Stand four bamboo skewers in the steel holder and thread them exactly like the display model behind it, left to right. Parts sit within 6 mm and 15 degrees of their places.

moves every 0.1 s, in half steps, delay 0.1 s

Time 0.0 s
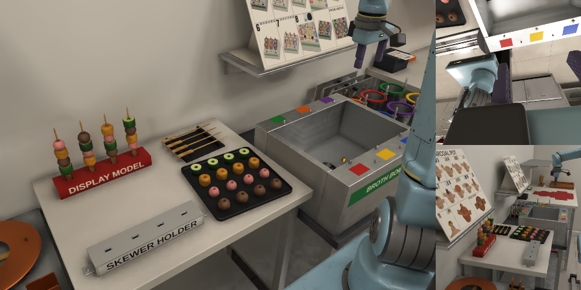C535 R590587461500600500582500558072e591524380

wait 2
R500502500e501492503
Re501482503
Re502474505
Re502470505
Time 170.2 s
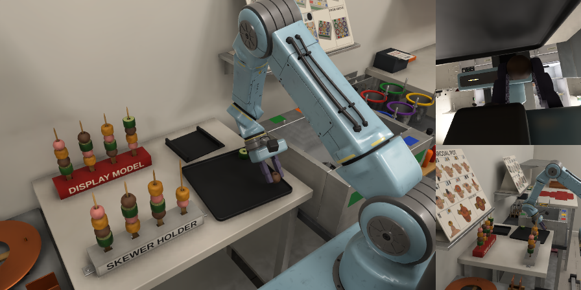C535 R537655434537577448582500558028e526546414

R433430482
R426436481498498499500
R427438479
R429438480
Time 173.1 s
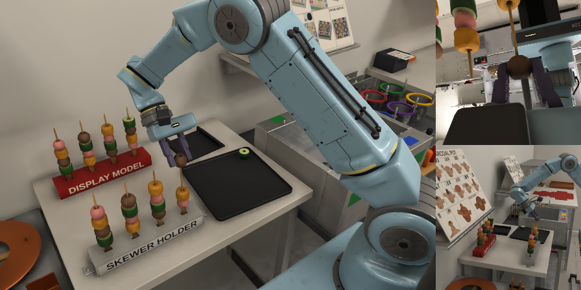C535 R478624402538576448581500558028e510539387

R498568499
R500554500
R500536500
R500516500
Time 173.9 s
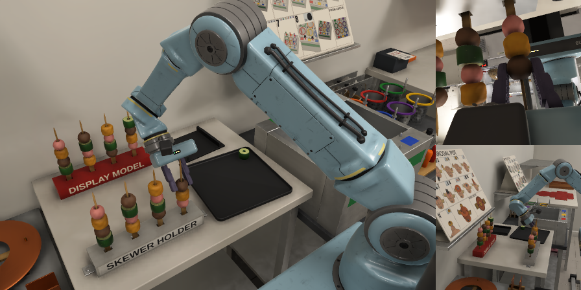C535 R478639402538577448581500558028e506545389

hold
hold
R496500503
R485498515
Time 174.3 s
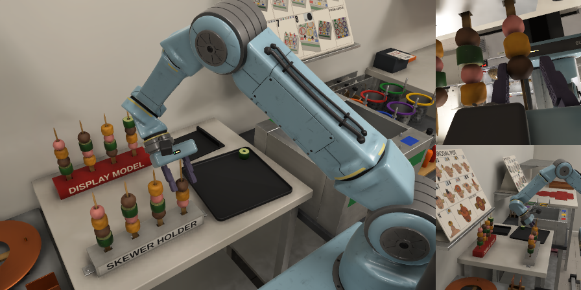C535 R478639402538577448581500558039e506546389

R472498530
R469502554
R476508569
R506514576
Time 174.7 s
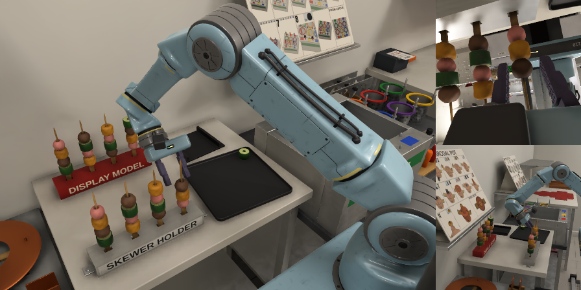C535 R472639411538577448581499558039e504553396

R537518575
R557520576
R565524581
R566526579
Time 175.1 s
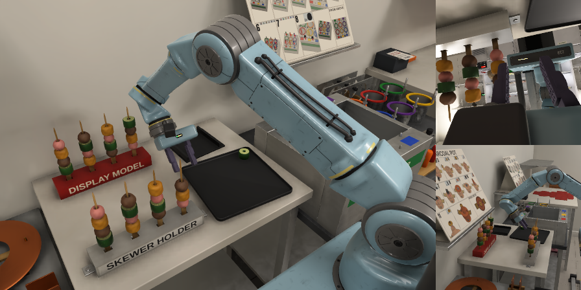C535 R481643427538576448581499558039e508557406

R567524582
R567524582e524526547
R565526581499500502500e525530546
R564524580
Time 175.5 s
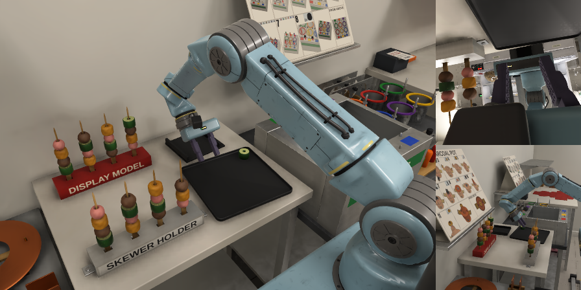C535 R494647443538576448581499558039e512561414

R565524581
R567524582
R565524578
R555520566
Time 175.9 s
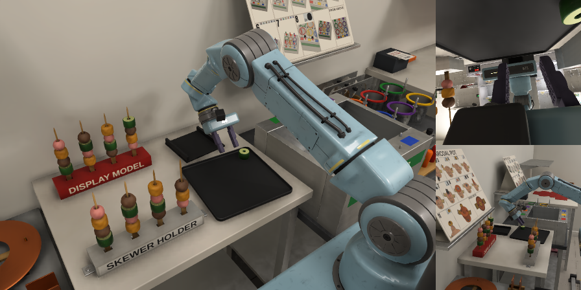C535 R509653463537576447581500558039e521572428

R539514546
R521508525
hold
hold
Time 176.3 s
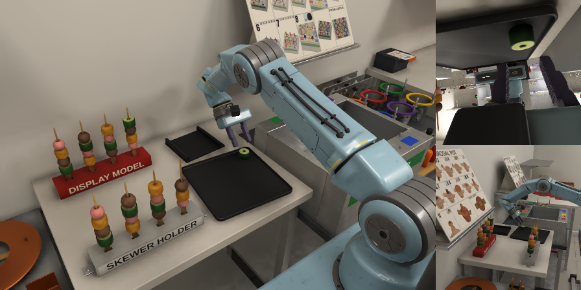C535 R517656471537576447581500558039e525576432

hold
hold
hold
R504520493
R508538489
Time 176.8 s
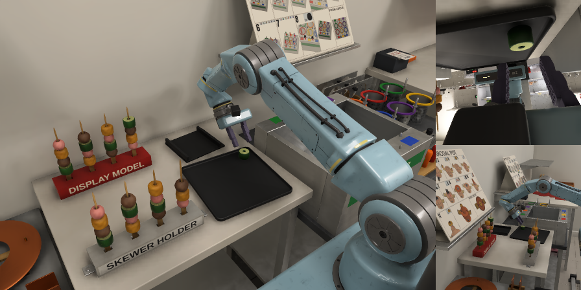C535 R517656471537576448581500558039e524577432

R509546491
R508538498
R504524500
hold
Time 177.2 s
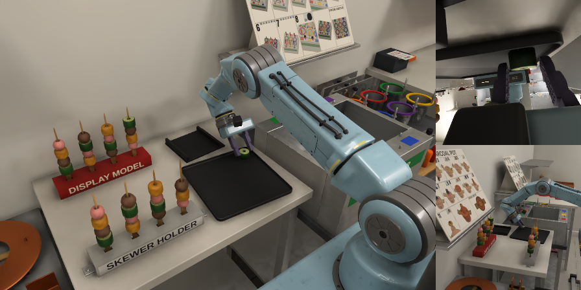C535 R518665470538576447581500558039e524580434

hold
R500500500502500501489
R500500500
hold
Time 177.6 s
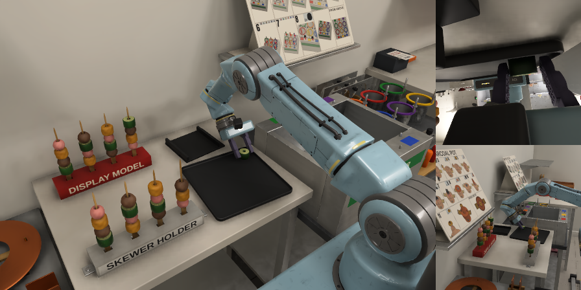C535 R518665470537577448581500558031e524580433

R500500500500500500495
hold
hold
R500500500500500500507
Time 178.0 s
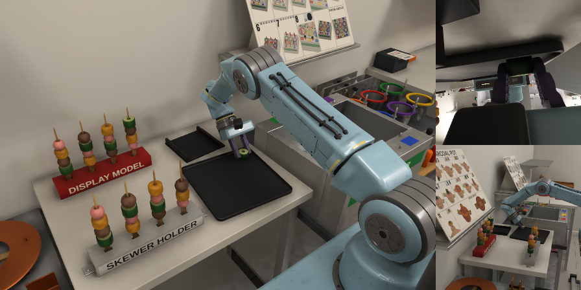C535 R518665470537577448581500558029e524580433

hold
hold
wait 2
R500476500
R497452496
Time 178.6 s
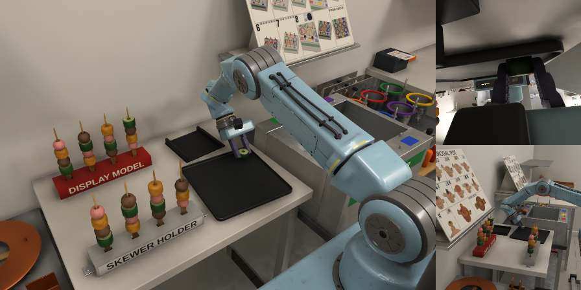C535 R518665470537577448581500558030e524579433

R490430481
R478420461
R465422442
R460432431
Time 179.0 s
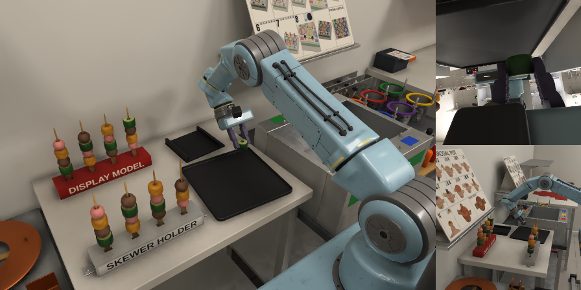C535 R516652466537577448581500558030e524568428

R458438427498500499500
R458438427
R458438427
R458436427e486446438
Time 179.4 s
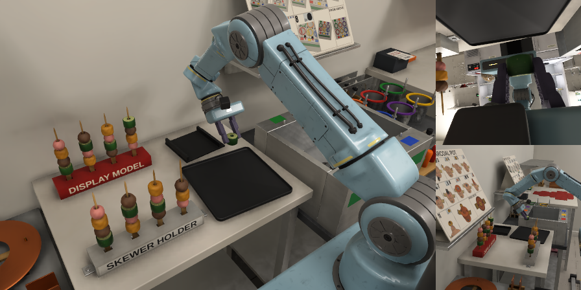C535 R507638450537577448582500558030e521553417

R458438427e489450440
R458438427
R459438428
R460440431
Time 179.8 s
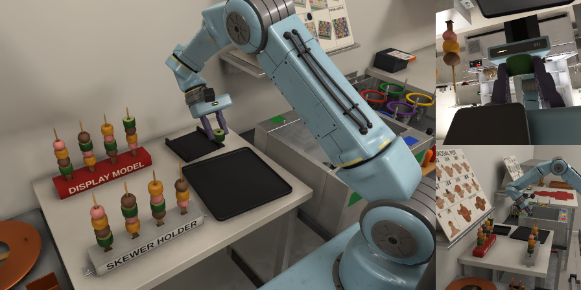C535 R498624434537577448582500558030e519542404

R467452443499498497500
R475464457
R486480476
hold
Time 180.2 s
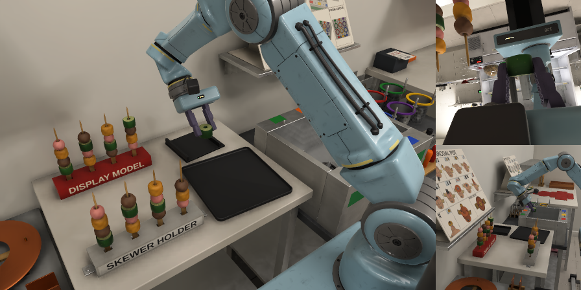C535 R490613421538577448581499559030e520535394

hold
hold
R489500483
R475502462
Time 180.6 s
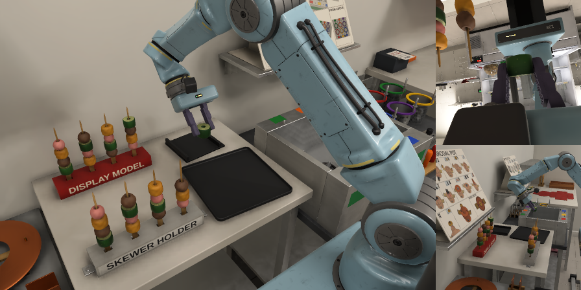C535 R490612420538576448581500558030e519534393

R460502440
R452500429
R457502436
R468508451
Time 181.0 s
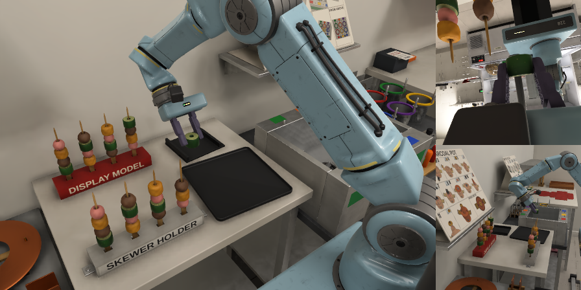C535 R481613407538576448581500559030e516534387

R483518473499502502500
R492528489
R498532499
R500536500
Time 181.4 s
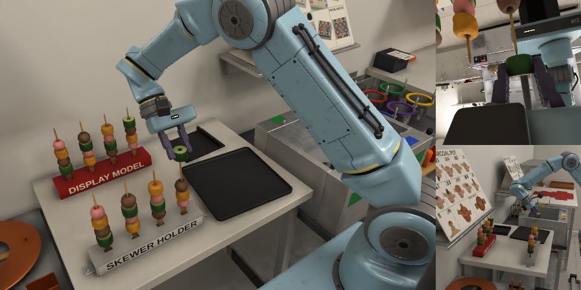C535 R478617402537577447581500558030e514535386

R500550500e477522501
R497562501
R497554501
R500536500
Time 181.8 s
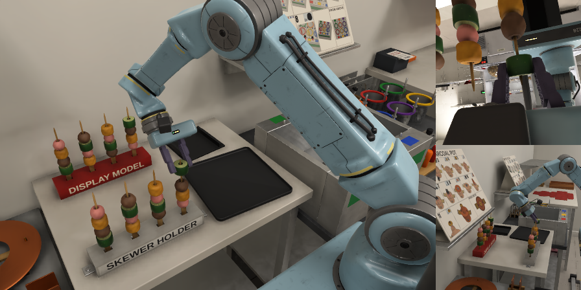C535 R478627402537576447581500558030e510539386

R500516500
hold
hold
hold
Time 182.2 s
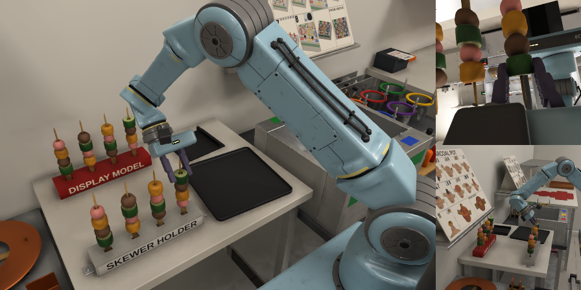C535 R478632402537577448581500558030e508542387

R500500500500500500511
hold
hold
hold
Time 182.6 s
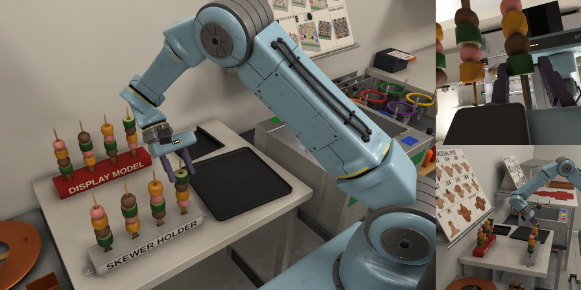C535 R478632402537577448582500558041e508542387

R493496508
R480492521
R467482532
R457470541
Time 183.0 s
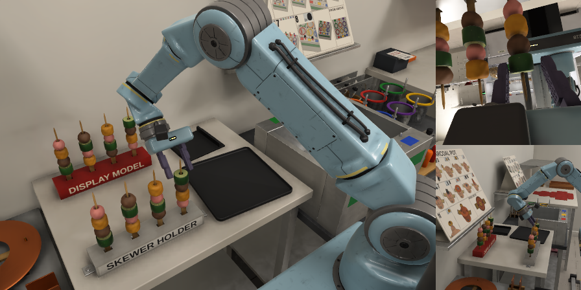C535 R474630406537577448581500558041e507544390

R453452532
R456436506
R459420483
R459410475
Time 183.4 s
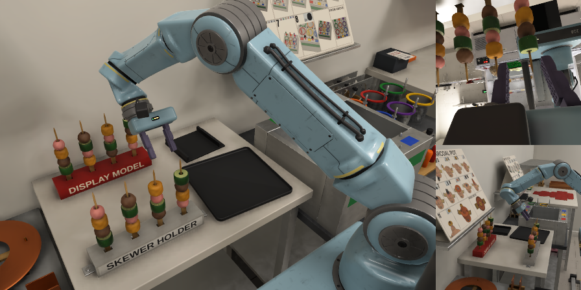C535 R465618409537577448581500558041e506546392

R462420477
R469438481
R480458487
R494484494
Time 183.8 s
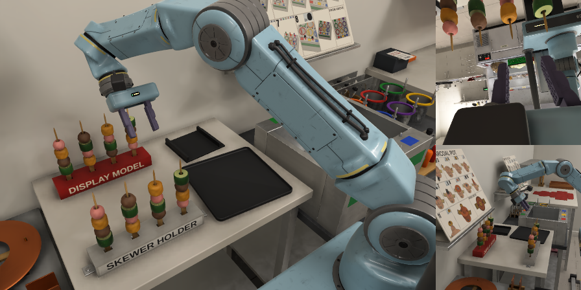C535 R457602404537577448582500558041e507544389

hold
hold
R500500500
hold
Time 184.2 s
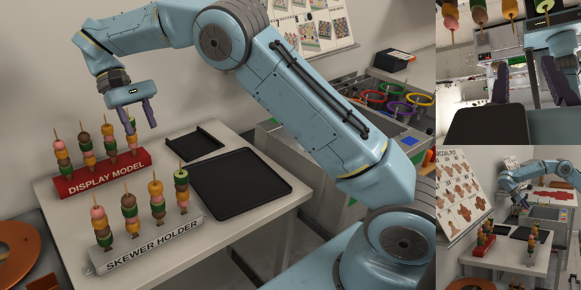C535 R457602404537577447582500558041e507544389

hold
hold
hold
hold
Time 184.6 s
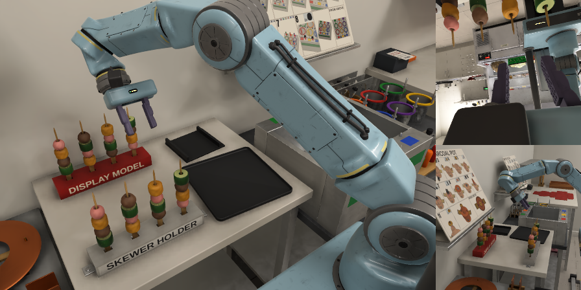C535 R457602404537577447582500558041e507544389

done
